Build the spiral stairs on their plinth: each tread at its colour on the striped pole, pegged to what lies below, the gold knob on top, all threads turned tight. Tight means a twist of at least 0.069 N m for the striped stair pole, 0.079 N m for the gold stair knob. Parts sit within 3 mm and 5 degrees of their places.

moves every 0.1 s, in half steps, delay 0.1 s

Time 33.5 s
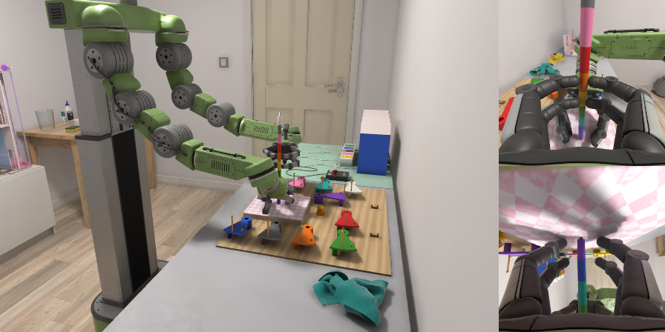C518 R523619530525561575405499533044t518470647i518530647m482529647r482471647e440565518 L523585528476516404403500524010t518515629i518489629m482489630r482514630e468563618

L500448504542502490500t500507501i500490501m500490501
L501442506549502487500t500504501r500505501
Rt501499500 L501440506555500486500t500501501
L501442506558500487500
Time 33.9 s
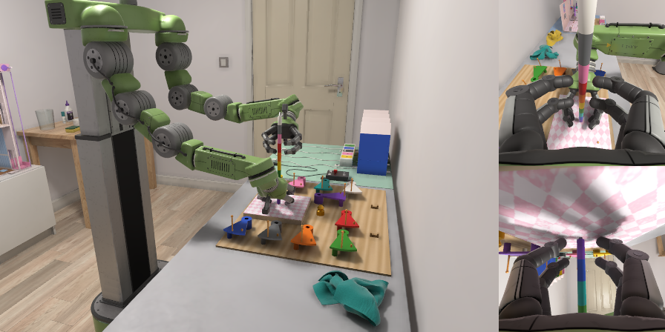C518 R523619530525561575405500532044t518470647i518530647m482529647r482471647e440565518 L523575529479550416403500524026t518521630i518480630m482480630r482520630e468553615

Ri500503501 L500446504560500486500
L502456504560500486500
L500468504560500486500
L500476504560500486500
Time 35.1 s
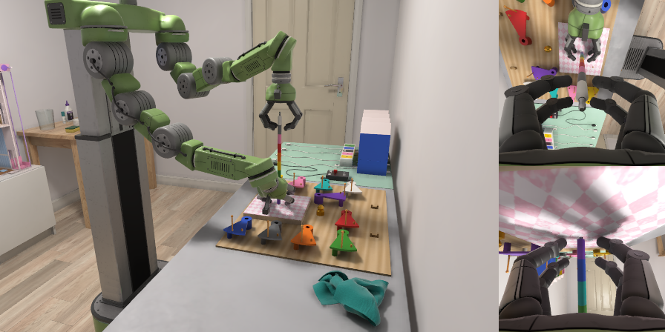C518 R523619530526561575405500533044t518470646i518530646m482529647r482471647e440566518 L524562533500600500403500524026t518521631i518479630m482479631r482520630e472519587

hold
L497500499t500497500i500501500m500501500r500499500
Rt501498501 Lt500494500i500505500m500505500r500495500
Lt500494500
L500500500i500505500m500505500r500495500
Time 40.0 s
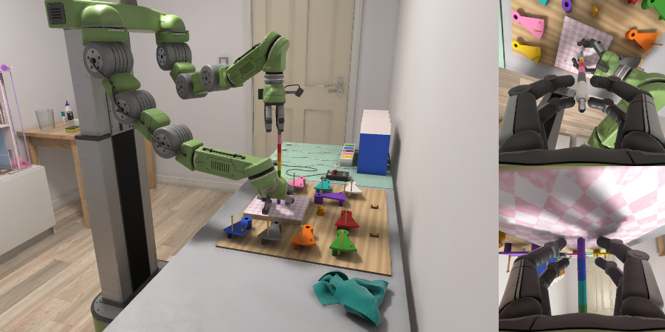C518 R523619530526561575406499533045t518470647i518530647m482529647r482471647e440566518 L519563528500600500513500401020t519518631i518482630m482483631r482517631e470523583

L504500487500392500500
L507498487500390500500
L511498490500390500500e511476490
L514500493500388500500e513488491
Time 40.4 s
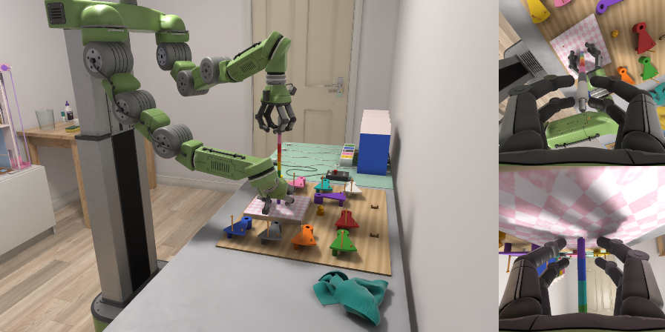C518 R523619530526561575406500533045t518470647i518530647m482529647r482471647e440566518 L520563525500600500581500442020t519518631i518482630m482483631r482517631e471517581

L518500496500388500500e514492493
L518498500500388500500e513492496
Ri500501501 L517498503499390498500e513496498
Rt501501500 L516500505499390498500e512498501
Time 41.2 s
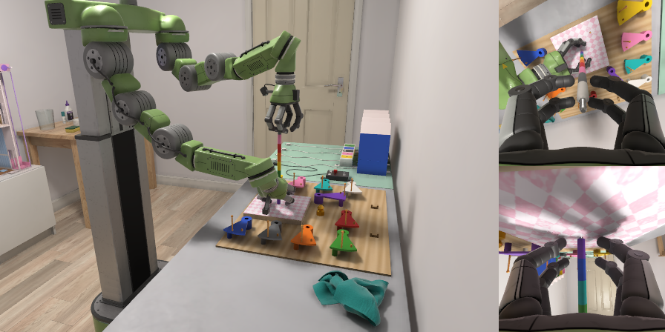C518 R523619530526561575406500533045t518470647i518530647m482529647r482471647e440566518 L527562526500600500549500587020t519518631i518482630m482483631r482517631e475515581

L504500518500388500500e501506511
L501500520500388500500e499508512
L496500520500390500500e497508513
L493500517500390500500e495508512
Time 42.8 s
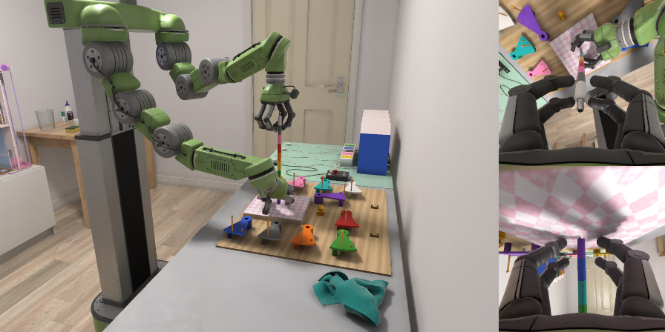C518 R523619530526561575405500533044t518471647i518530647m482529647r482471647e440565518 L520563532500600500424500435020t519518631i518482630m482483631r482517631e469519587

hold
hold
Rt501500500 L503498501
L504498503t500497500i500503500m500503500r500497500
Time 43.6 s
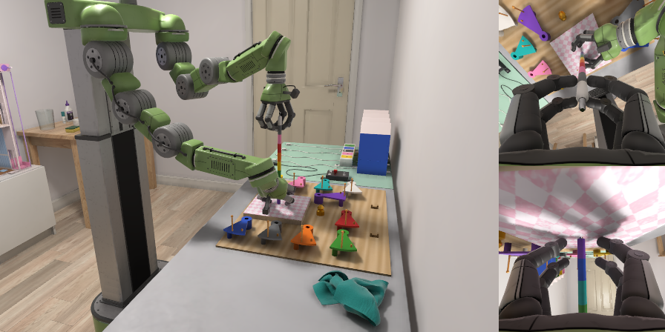C518 R523619530526561575405500533044t518471647i518530647m482529647r482471647e440565518 L520562532501600500424500435010t519513631i518487631m482488631r482512631e469519587

Li500501500m500505500r500495500
Rt501500500 Li500499500m500505500r500495500
Lm500505500r500495500
Lt500494497i500509496m500506496r500494496
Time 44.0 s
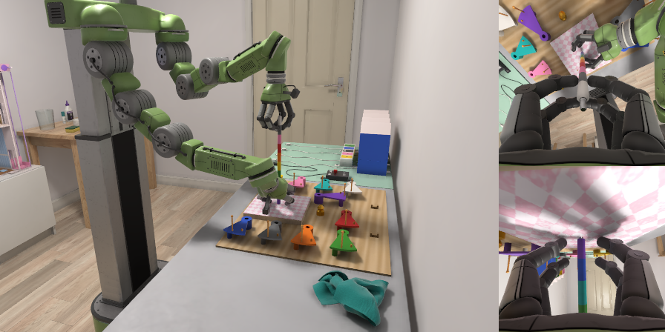C518 R523619530525561575405500533044t518470647i518530647m482529647r482471647e440565518 L520562532501600500424500435011t519514631i518487631m482493631r482507631e469519587

Rt501499500 Lt500488493i500517490m500514490r500487490
L501500502500508500500t500485491i500522486m500519485r500482485
L507498505500546500500m500518487r500483487
L513498507500588500500r500483488
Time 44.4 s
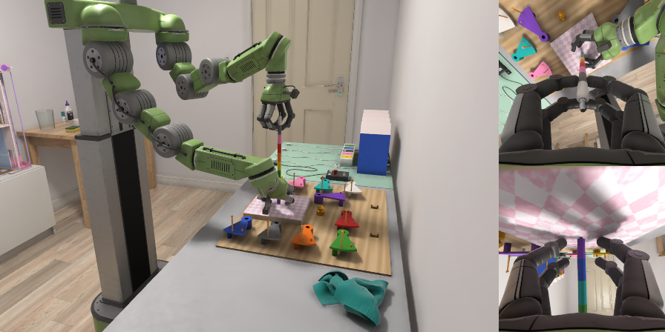C518 R523619530525561575405500532044t518470646i518530646m482529647r482471647e440565518 L521562533501600500416501446006t519511630i518489630m482495629r482505629e469519587

L516500505500608500500i500521486
L518500504500612500500
L518500500501612502500
Ri500499501 L516500496501612502500e518496491
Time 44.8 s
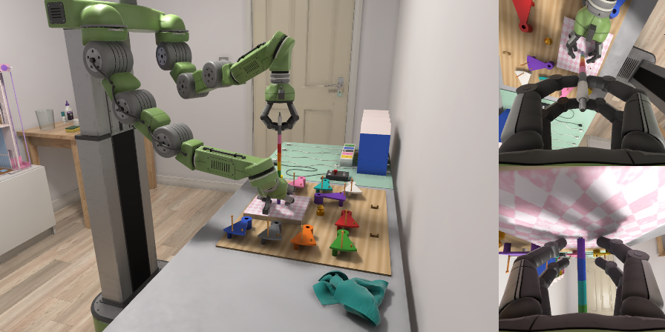C518 R523619530525561575405499532044t518470646i518530646m482529647r482471647e440565518 L524562533500600500403500525006t519511630i518489630m482495629r482505629e473522586

L514500493500612500500e513490491
L513500489500612500500e512490492
R494516505 L510500488498612501500e513492489
L506500486498612501500e508496489
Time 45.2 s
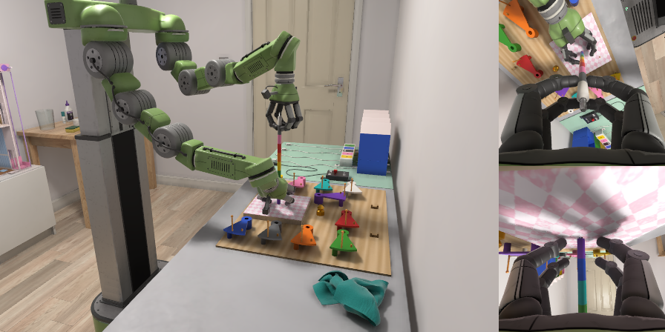C518 R523619530525561575405499532044t518470646i518530646m482529647r482471647e440566518 L527562531500600500454500589006t519511630i518489631m482495629r482505629e475520584

Re496506502 L504500485500612500500e508504485
L499500485500612500500
L497500486500612500500
L494500487500612500500
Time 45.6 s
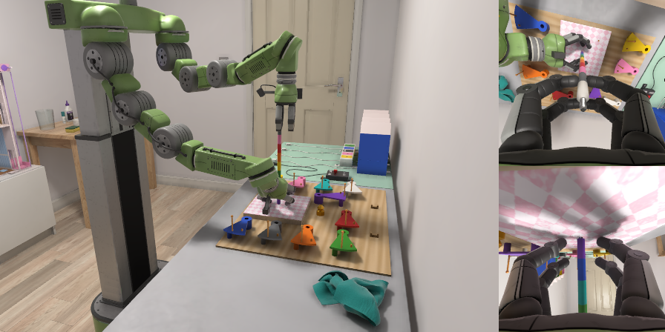C518 R523619530525561575405499532044t518470646i518530646m482529647r482471647e440566518 L527562527500600500536500593006t519511630i518489630m482495629r482505629e476521580

L489500487500612500500e496500491
L487500491500612500500e493500495
L486500494500612500500e494502496
Re498506501 L485500496500612500500e489496501
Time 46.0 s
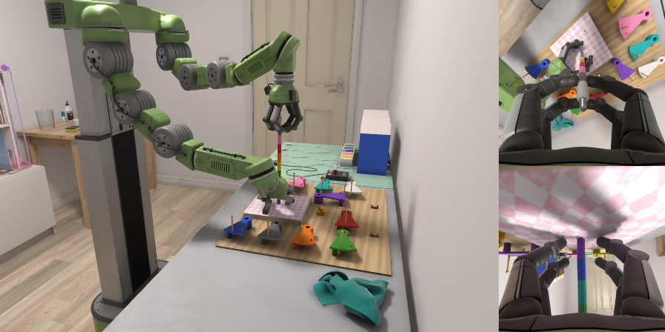C518 R523619530525561575405500532044t518470646i518530646m482529647r482471647e440566518 L525562524500600500593500536006t519511630i518489631m482495629r482505629e475522579

Rt501500501e498508501 L483500502500612500500e487492504
L482500504500612500500e487496506
Re498502501 L484500508500612500500e488496508
Re498504501 L487500511500612500500e489496510
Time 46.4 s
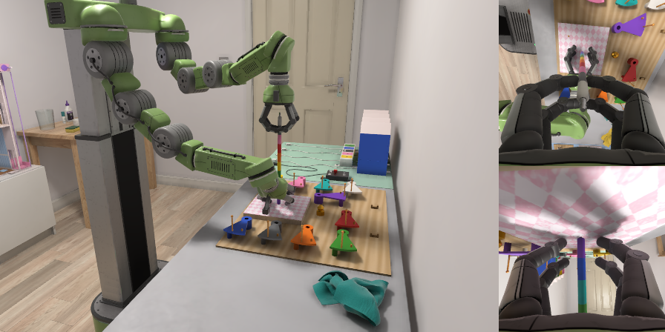C518 R523619530526561575405500533044t518470647i518530647m482529647r482471647e440566518 L521562525500600500589500454006t519511630i518489631m482495629r482505629e472521580

Rt501499500 L488500513500612500500e490502512
L490500516500612500500e494510510
L493500517500612500500
R494516505 L497500517500604500500t500490494i500517490m500513491r500487492
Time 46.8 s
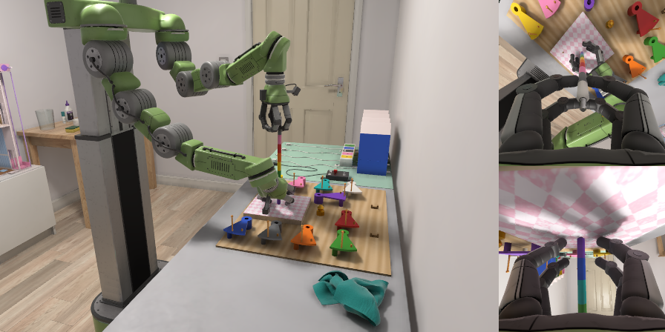C518 R523619530526561575405500532044t518470647i518530647m482529647r482471647e440566518 L519562528501600500525500403006t519511630i518489631m482495629r482505629e470523583

L499500512500566500500t500497498i500506497m500505497r500495497
L500500504501524502500t500501500i500499500m500500501r500500501
L501500502t500501500m500499500r500501500
L501500502t500502500i500498500m500499500r500502500
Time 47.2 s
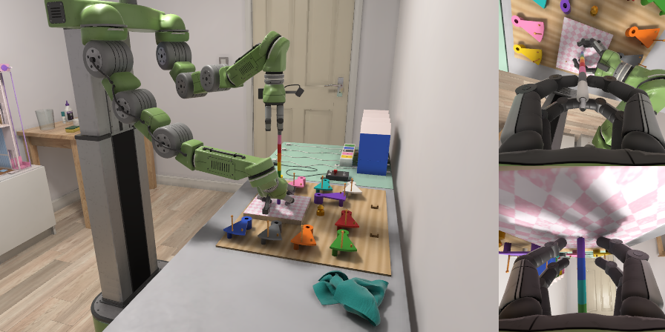C518 R523619530525561575405500532044t518470647i518530647m482529647r482471647e440566518 L518562529500600500496500400009t519513631i518488631m482493630r482507630e470524583

Lt500502500i500498500m500498499r500502499
Lt500506500i500495500m500493500r500507500
Li500494499m500491500r500509500
Lt500502500i500497500m500492501r500508501
Li500499500
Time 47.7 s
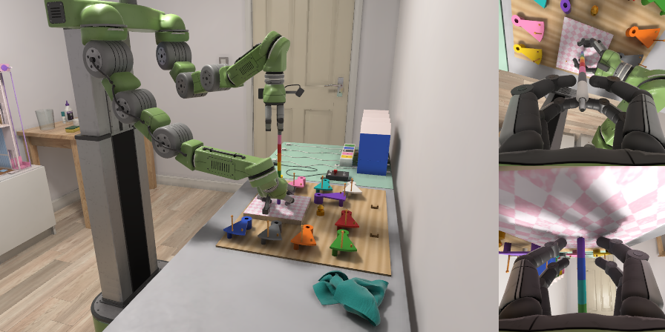C518 R523619530525561575405500532044t518470647i518530647m482529647r482471647e440566518 L518562529500600500496500400020t519519631i518483631m482486630r482514630e470524583

L500500500500492500500
L502500495500454500500
L503500487500414500500m500499500
L506498486499394498500
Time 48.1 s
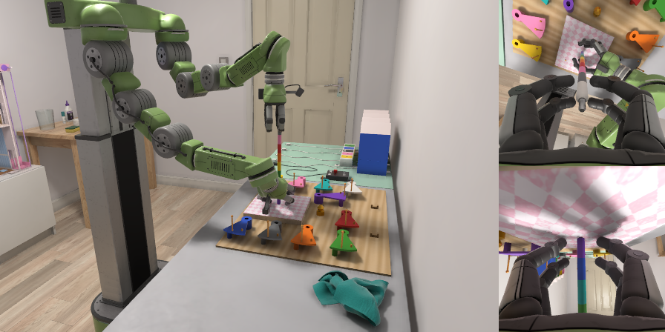C518 R523619530525561575405500532044t518470647i518530647m482529647r482471647e440566518 L519563528500600501520501402019t519518631i518482631m482483630r482517630e470522582

L507500487499390498500
L511500490500390500500e508478494
L514500493500390500500e512486492
L518500496499390498500e513492494
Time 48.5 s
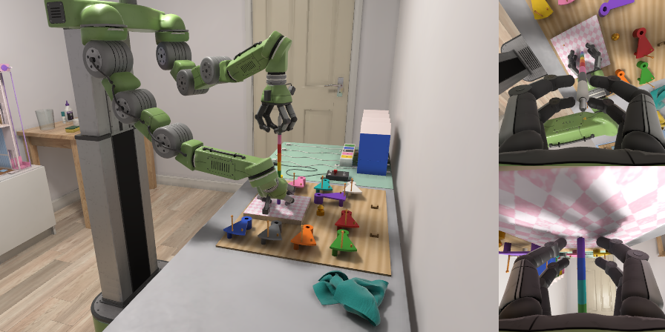C518 R523619530526561575405500532044t518470647i518530647m482529647r482471647e440566518 L521563525500600501585500448019t519518631i518482631m482483630r482517630e471517581

L517500498499390498500e512494496
L516498501498390501500e513490498
L516498505498390501500e512492501
Rt500499500 L516500510500390500500e510498502
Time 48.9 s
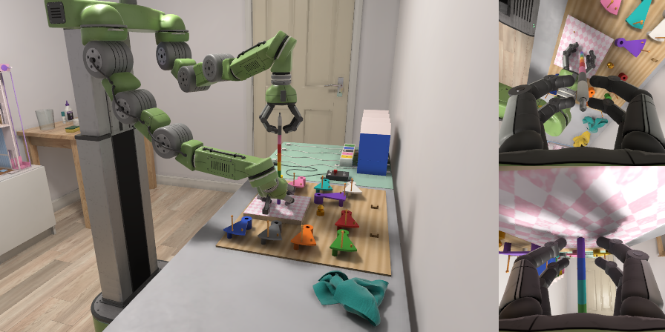C518 R523619530525561575405500532044t518470647i518530647m482529647r482471647e440566518 L524562524500600500596500528019t519518631i518482631m482483630r482517630e474515580

L515502513500390500500e508502503
Ri500500501 L512500514500390500500e507502505
Ri500500501 L508500516500390500500e504504509
Ri500501500 L504500518500390500500e501504511
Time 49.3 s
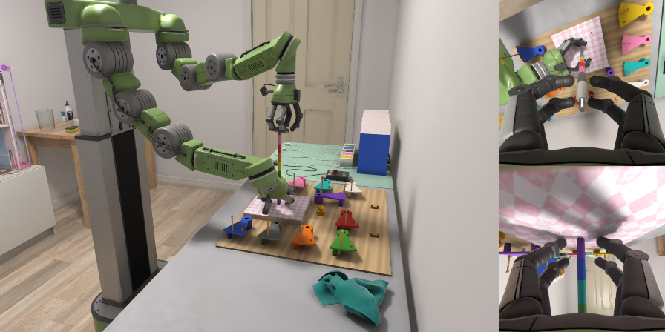C518 R523619530525561575405499533044t518470647i518530647m482529647r482471647e440566518 L527562527500600500544500590019t519518631i518482631m482483630r482517630e475515582

Rt501500500 L501500520500390500500e499506512
L499500521500388500500e498510510
Ri500500501 L496500518500388500500e496512511
Rt501499500 L490500516500390500500e494508510
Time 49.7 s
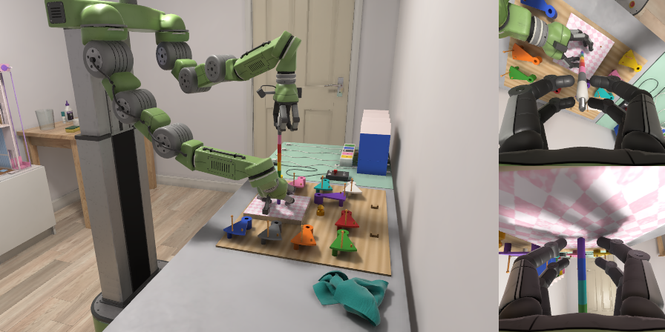C518 R523619530526561575406500533044t518470646i518530646m482529647r482471647e440566518 L527563530500600500463500593019t519518631i518482631m482483630r482517630e474518584

R493516504e500502500 L487500515500390500500e492504511
Re498504501 L486500512501390502500e493504508
L484500508501390502500e492508506
Ri500500501 L484500504500390500500e489502505
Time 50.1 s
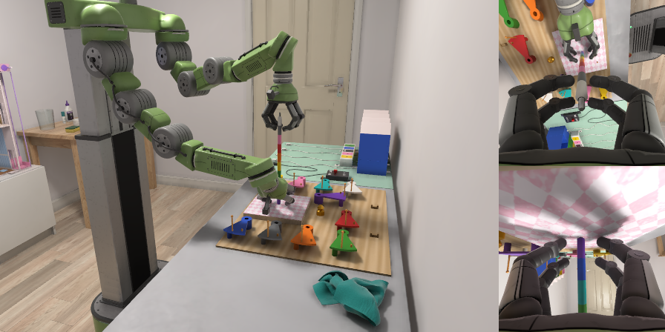C518 R523619530526561575405500533044t518470646i518530646m482529647r482471647e440566518 L525562533500600500407500536019t519518631i518482631m482483630r482517630e472519586

L483502502500388500500e490504503
Re498506501 L484500499500390500500e491502500
L487500496500398500500e495506498
Rt501500501 L491500496500434500500
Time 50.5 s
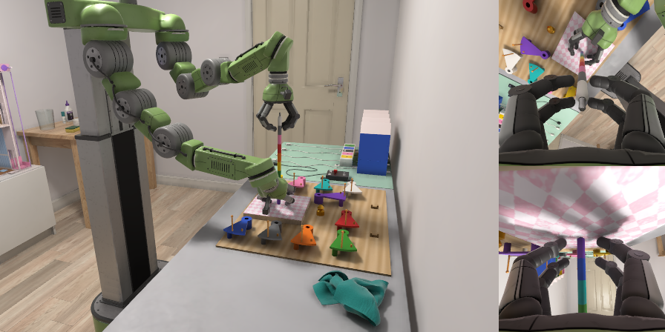C518 R523619530525561575405500532044t518470646i518530646m482529647r482471647e440566518 L521562533500600500410500456019t519518631i518482631m482483630r482517630e469520587

hold
hold
hold
L501500502
hold
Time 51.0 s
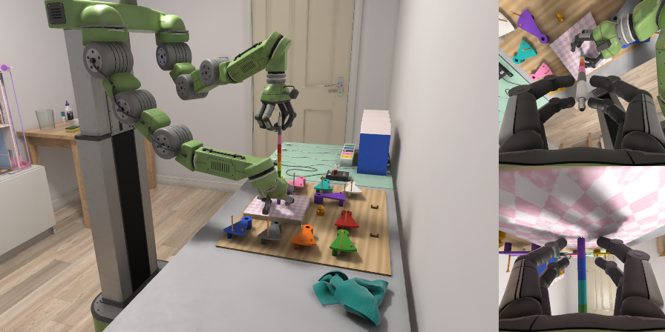C518 R523619530526561575406500533044t518471647i518530646m482529647r482471647e440566518 L520562532500600500420500440019t519518631i518482631m482483630r482517630e469520587

Rt501499501 L501500502
Ri500499502 L502500504
hold
R492518506t501498500i500499501
Ri500499501
R494518505
R494516505 L500502500
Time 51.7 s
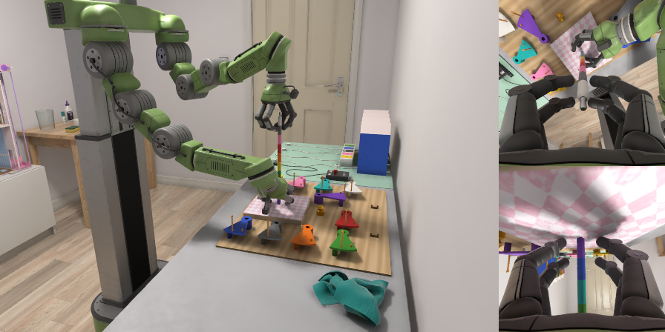C518 R523619530526561575405500533044t518470647i518530647m482529647r482471647e440566518 L520562533500600500420500440019t519518631i518482631m482483630r482517630e469520587

Rt501499500
L499502498t500495500i500505500m500505500r500496500
hold
Lt500495500i500505500m500505500r500495500
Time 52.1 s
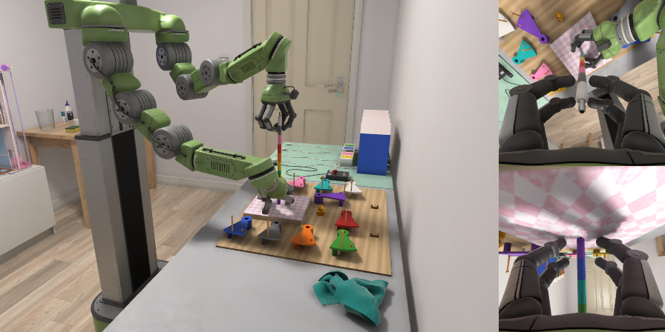C518 R523619530525561575405499533044t519470647i518530647m482529647r482471647e440566518 L520563532500600500420500440013t519514631i518485631m482486631r482514630e469520587

Ri500500501 Lt500496500i500505500m500505500r500495500
Rt501500500i500501500 L499500503i500501500m500505500
Lt500502499m500505500r500495500
Li500500499m500505500r500495500
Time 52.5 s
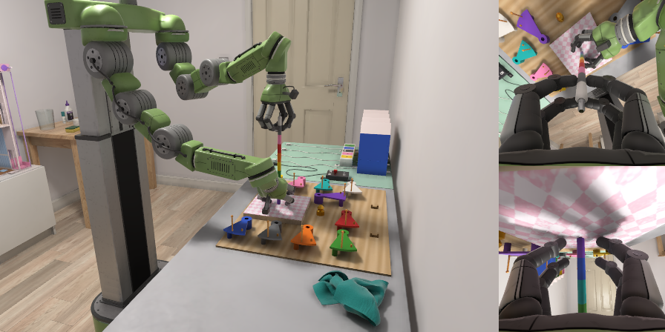C518 R523619530526561575405500533044t519470647i518530647m482529647r482471647e440566518 L520563532500600500420500440010t519512631i518486632m482491631r482510630e469520587

Lm500505500r500495500
Lt500497499i500504498m500503498r500498499
R494518505 Lt500492496i500512493m500509493r500491493
Lt500488493i500519488m500516487r500484488
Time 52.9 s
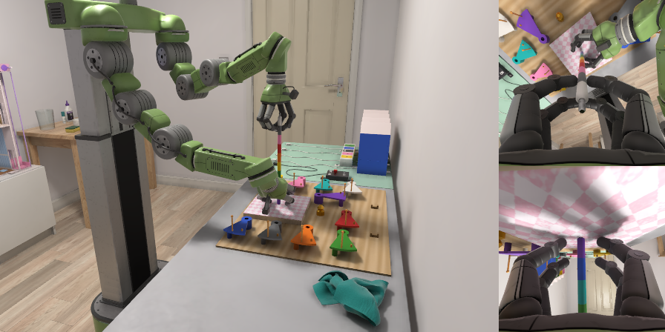C518 R523619530526561575406500533044t519470646i518531646m482529647r482471647e440567518 L520563532500600500420500440008t519512630i518488630m482494630r482507630e469520587

Lt500488492i500520487m500517487r500483487
Rt500499500i500499501 L504498503500524500500t500488493m500518488r500482488
L510498506500568500500
L514498506500600500500i500520487
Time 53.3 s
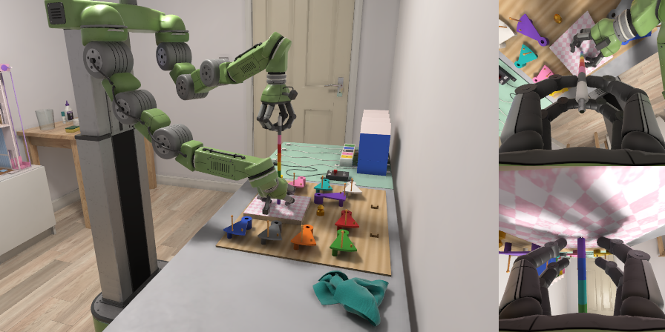C518 R523619530526561575406500533044t518470646i518530646m482529647r482471647e440566518 L521563533500600501408501460006t519511630i518488630m482495630r482506629e470521587

L518498504498610501500m500518487
L518498500498612501500e515502495
L516498496500612500500e514494493
Rt501499501e499500503 L514500493500610500500e513492491
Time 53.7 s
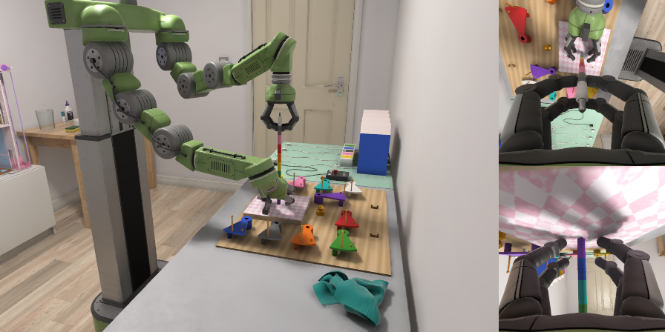C518 R523619530526561575406499533044t518470646i518530646m482529647r482471647e440566518 L525563533500600500409500540006t519511630i518488631m482495630r482506630e473522585

L513500489500612500500e514494488
L512500487500612500500e510494488
Re499502503 L506498486500612500500
R492516506 L504500485498610501500
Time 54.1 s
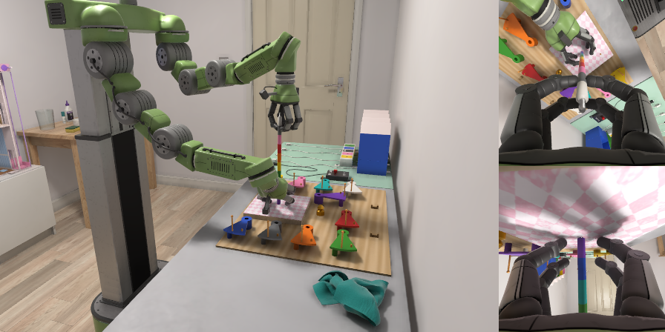C518 R523619530526561575406500533044t518470647i518531646m482529647r482471647e440566518 L527563530500600501469499595006t519511630i518488631m482495630r482506630e475521583

L501500484498610501500
Ri500498502 L496498484500612500500
L493500486500612500500
Rt501499500i500499501 L489500487500610500500
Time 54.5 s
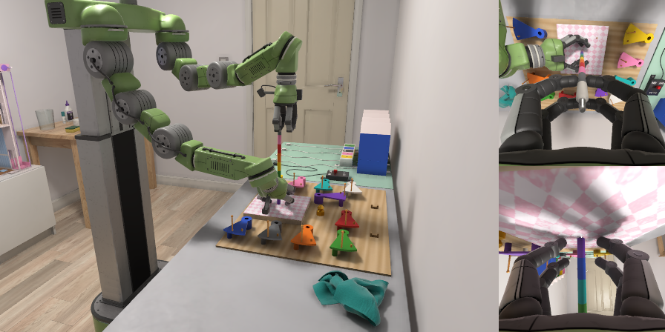C518 R523619530526561575406500533044t518470647i518530647m482529647r482471647e440566518 L527563526500600500549500587006t519511630i518489631m482495630r482506630e476522580

Re501504502 L487500488500610500500e495498494
Re499506503 L485500492500610500500e492492497
L482500496500612500500e491498500
Re499504503 L482500500500612500500e488496504
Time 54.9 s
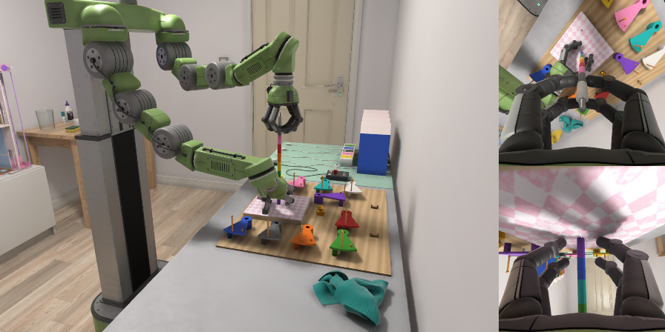C518 R523619530525561575405500533044t519470647i518530647m482529647r482471647e440566518 L524563524500600500598500522006t519511630i518489631m482495630r482506630e474522579

Re499506503 L483500502500610500500e487494506
Re499508503 L483500506500610500500e488494508
Re499508503 L485500510500610500500e489496510
L487500513500610500500e490500512
